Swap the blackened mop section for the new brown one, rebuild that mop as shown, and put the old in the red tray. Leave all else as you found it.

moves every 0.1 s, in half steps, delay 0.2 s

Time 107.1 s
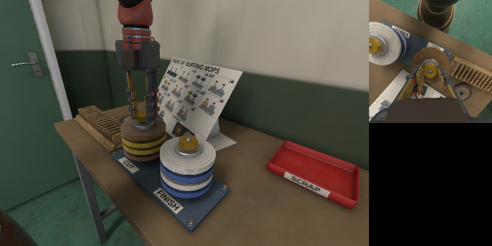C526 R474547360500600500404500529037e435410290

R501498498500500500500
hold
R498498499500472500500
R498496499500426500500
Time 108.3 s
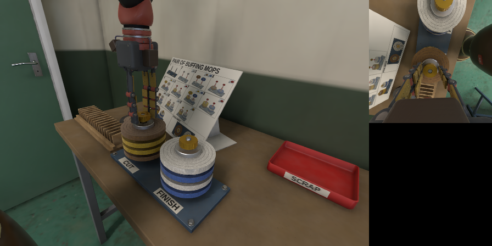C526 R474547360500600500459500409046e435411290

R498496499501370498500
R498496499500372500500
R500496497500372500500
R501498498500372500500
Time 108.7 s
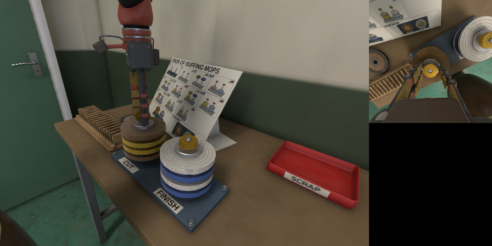C526 R474547360500600500546500411046e434411290

R501496498500370500500
R500498497500370500500
R500498497500370500500
R500498497502372501500
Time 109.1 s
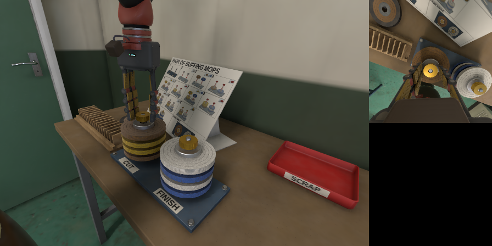C526 R474547360500600500598500480046e435410290

R498496499502372501500
R500496497501370498500
R500496497501370498500
R500496497501370498500
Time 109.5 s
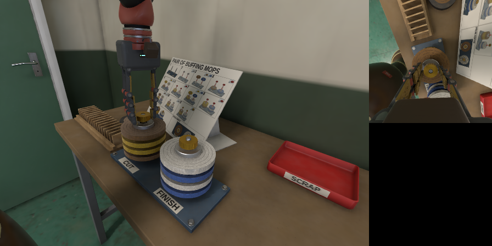C526 R474547360499600500577501564046e435410290

R500498497500372500500
R500498497500372500500
R500498500500398500500
R500496500502444501500
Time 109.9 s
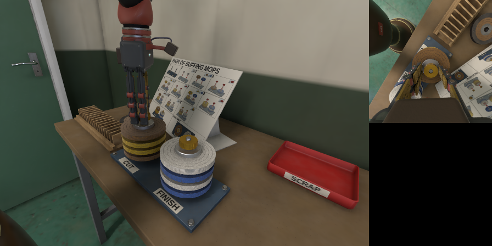C526 R474547360500600500497500600046e435410290

hold
hold
hold
R500498497501500498483
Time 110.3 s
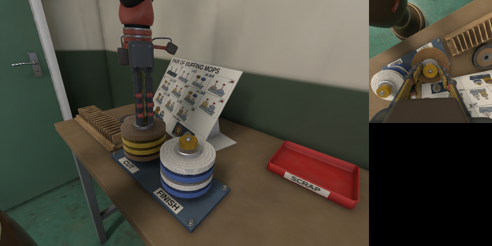C526 R474547360499600500462500593047e435410290

hold
R500496497500500500500
hold
hold
hold
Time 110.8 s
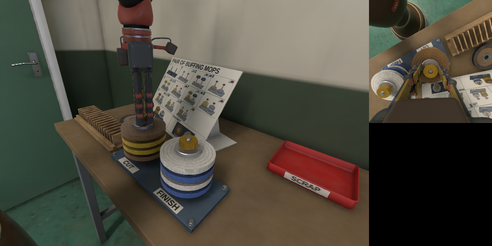C526 R474547360500600500462499593047e435410290

hold
R500498497
hold
hold
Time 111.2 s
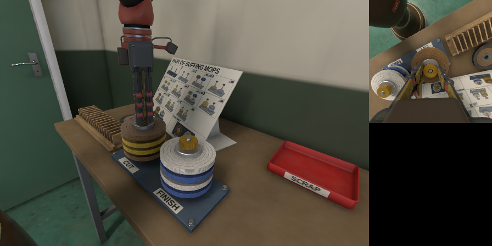C526 R474547360500600500462500593038e435410290

R500498497500528500500
R500498497500576500500
R500498497500612500500
R500498497500626500500
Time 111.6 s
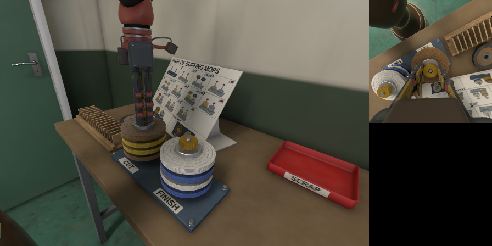C526 R474547360500600500468499595038e435410290

R500498497499628502500
R500498497499630502500
R500498497499630502500
R500498497499630502500
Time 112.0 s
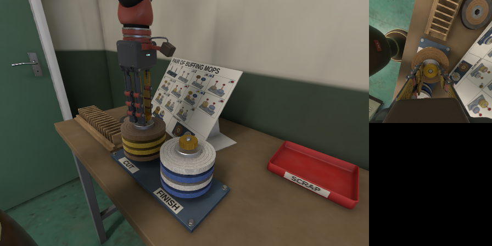C526 R474547360500600501547499588038e435410290

R500498497499630502500
R498498496499630502500
R498498496500630503500
R498498496500628503500
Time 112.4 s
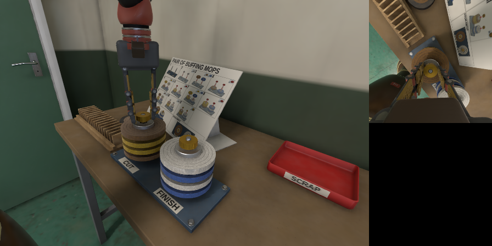C526 R474547361501600500598499517038e435410290

R498498496500628503500
R498498496500630503500
R498498496500630503500
R498498496500630503500
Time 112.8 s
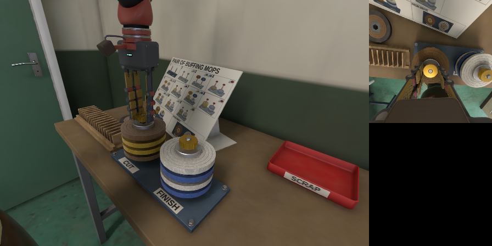C526 R474547361501600500575500434038e435410290

R498498496502630501500
R498498496500630500500
R497498497500630500500
R497498497500630500500
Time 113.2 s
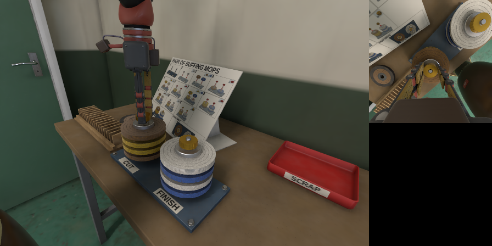C526 R474547360500600500495500400038e435410290

R497498497500628500500
R498498499500628500500
R498498499500630500500
R498498499500630500500
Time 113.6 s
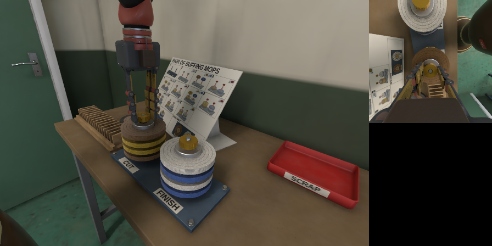C526 R474547360500600500419500441038e435410290

R498498499500602500500
R500498497500554500500
hold
R500498497500502500500
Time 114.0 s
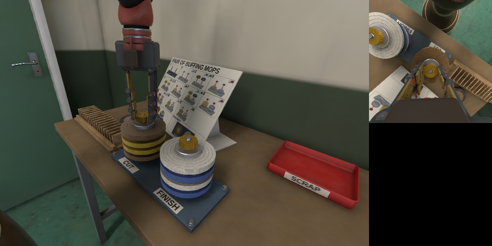C526 R474547360500600500402500521038e435410291

hold
R500498497500500500514
R500498497500500500508
hold
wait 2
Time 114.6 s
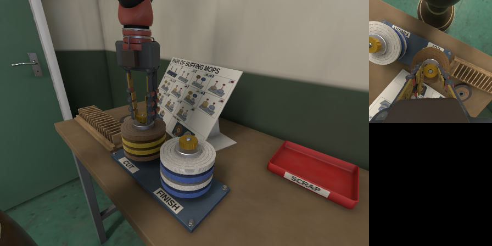C526 R474547360500600500404500528038e435410291

hold
R498496499500492500500
R498496499500450500500
R498496499500404500500
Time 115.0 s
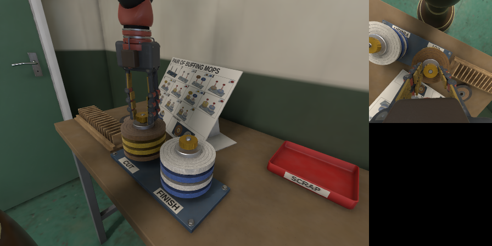C526 R474547360500600500404500528046e435410291

R501496498500378500500
R501496498502372501500
R500498497502372501500
R500498497500370500500
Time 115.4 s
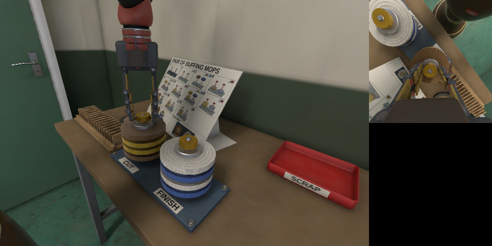C526 R474547360500600500403500475046e435410291

R500496497501370498500
R500496500501370498500
R500496497500372500500
R500498497500372500500
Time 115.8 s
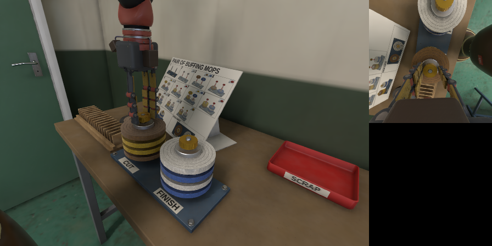C526 R474547360500600500459500409046e435409291

R500498497500372500500
R500498497500372500500
R500496497500370500500
R501496498500370500500
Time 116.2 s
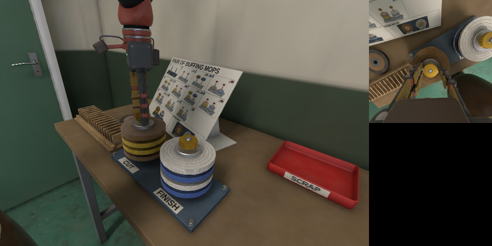C526 R474547360500600500546500411046e435409291

R501498498500372500500
R500498497500372500500
R498498499502372501500
R498496499503370500500
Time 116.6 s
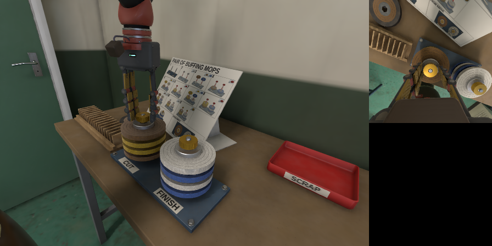C526 R474547360500600500598500480046e435409291

R500496497501372498500
R500496497501372498500
R500498497500372500500
R501498498500370500500
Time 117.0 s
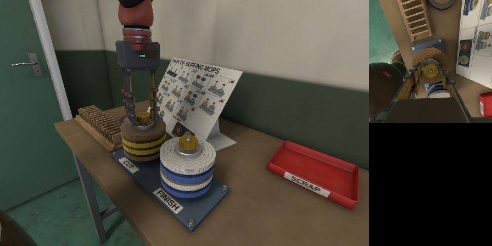C526 R474547360500600500577500564046e435409291

R501498498500370500500
R498496499501380498500
R497498497500422500500
R498498496500466500500
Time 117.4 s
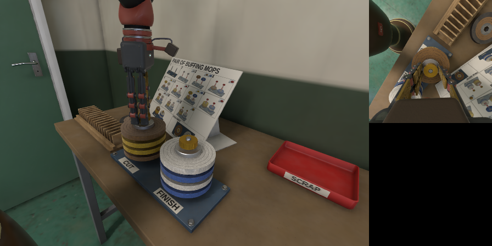C526 R474547360500600500498500600046e435409291

hold
R501496498
hold
hold
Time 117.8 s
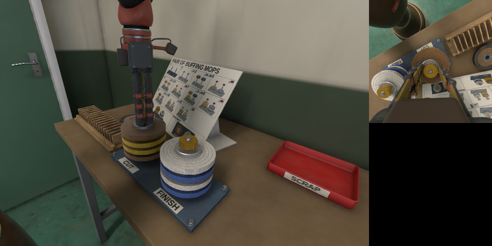C526 R474547360500600500463500593046e435409291

R500498497500502500484
hold
hold
hold
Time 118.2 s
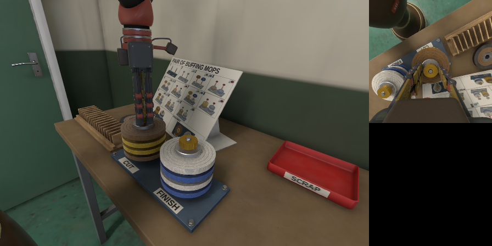C526 R474547360500600500464500593046e435409291

hold
hold
hold
hold
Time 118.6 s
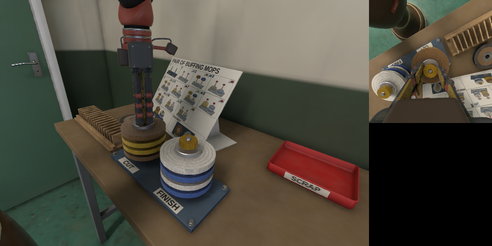C526 R474547360500600500464500593038e435409291

R500496497500508500500
R500496497500548500500
R500496497500594500500
R500496497500622500500
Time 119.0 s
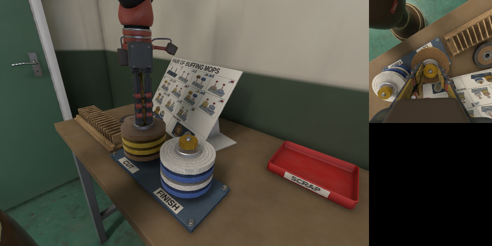C526 R474547360500600500468500595038e435409291

R500496497500630500500
R500496497500630500500
R500496497500630500500
R500496497499628502500
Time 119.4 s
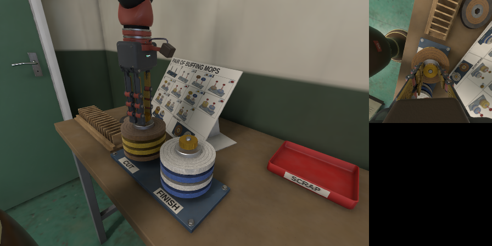C526 R474547361500600500549500587038e435409291

R500496497499628502500
R498496496499630502500
R498496496499630502500
R498496496499630502500
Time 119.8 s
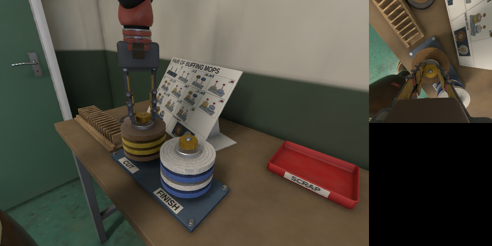C526 R474547361500600500599500517038e435409291

R498496496499630502500
R498496496499630502500
R498496496499628502500
R498496496502628501500
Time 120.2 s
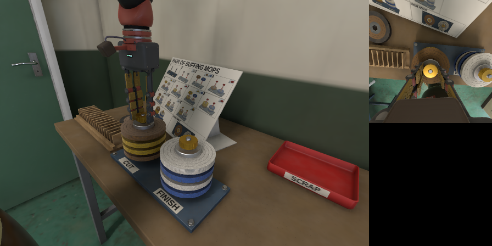C526 R474547361500600500574500433038e435409291

R498496496502630501500
R497496497499630502500
R497496497499630502500
R497496497502630501500
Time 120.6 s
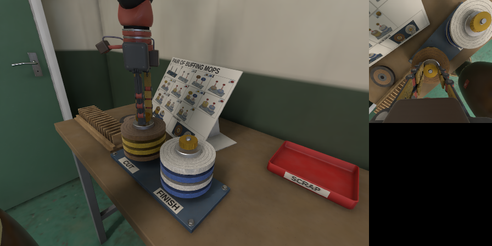C526 R474547360500600500494500400038e435409291

R497496497500630500500
R498496499500628500500
R498496499500628500500
R498496499502630501500
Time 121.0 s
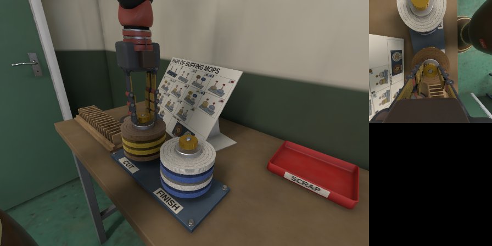C526 R474548360500600500418500442038e435409291

R498496499502622501500
R500496497500580500500
R500496497499534502500
hold
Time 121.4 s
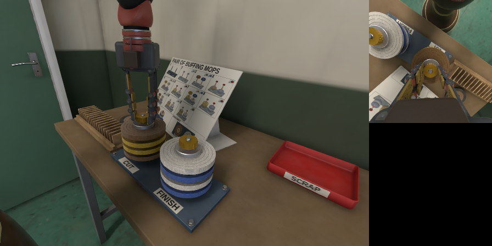C526 R474548360500600500403500523038e435409291

hold
R500496497502498501514
R500496497502498501508
hold
hold
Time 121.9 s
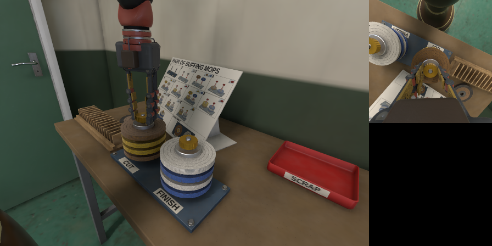C526 R474548360500600500404500530038e435409291

hold
hold
R498496499500494500500
R498498499500454500500
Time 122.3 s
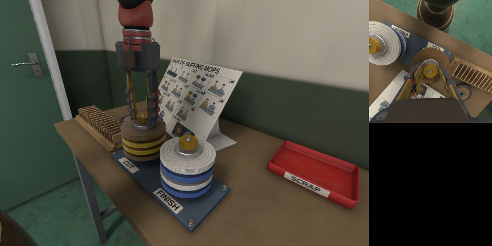C526 R474547360500600501404500529046e435409291

R498498499500412500500
R500498497500386500500
R501496498500382500500
R500496497500380500500
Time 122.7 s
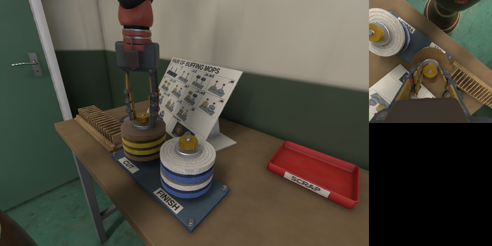C526 R474548360500600500400500500046e435409291

R500496497501380498500
R500498497501380498500
R500498497500380500500
R500498497500382500500
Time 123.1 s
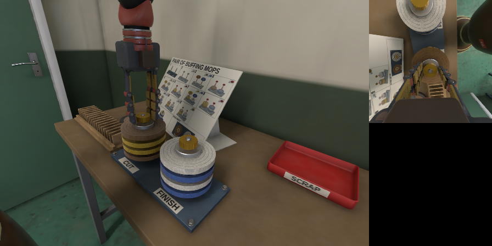C526 R474547360500600500432500426046e435409291

R500496500500382500500
R500496497500382500500
R500496497500380500500
R500498497500380500500
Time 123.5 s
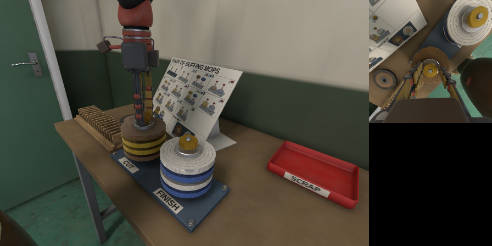C526 R474547360500600500508500400046e435409291

R501498498500380500500
R500498497500380500500
R500496497500382500500
R498496499500382500500
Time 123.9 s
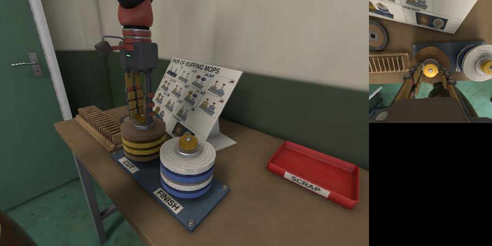C526 R474547360500600500580500439046e435409292

R498498499502380501500
R500498497502380501500
R500498497501382498500
R501496498501382498500
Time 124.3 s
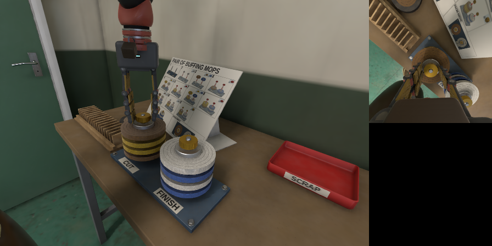C526 R474547360500600500598500518046e436409292

R500496497501380498500
R500496497500380500500
R500498497500380500500
R500498500500380500500
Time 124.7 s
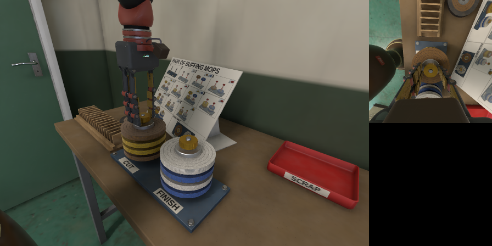C526 R474547360500600500554500584046e436409291

R500498500500388500500
R500496497500428500500
R500496497502470501500
hold
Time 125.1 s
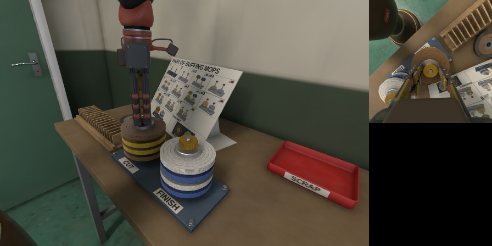C526 R474547361500600500475500597046e436409292

R500498497
hold
R500498497500500500484
hold
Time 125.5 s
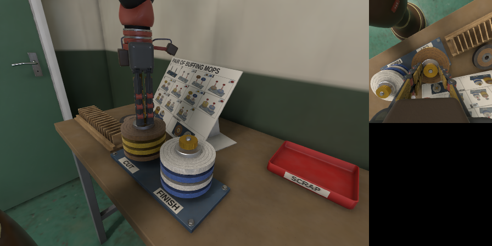C526 R474547360499600500462500593046e436409292

hold
hold
hold
hold
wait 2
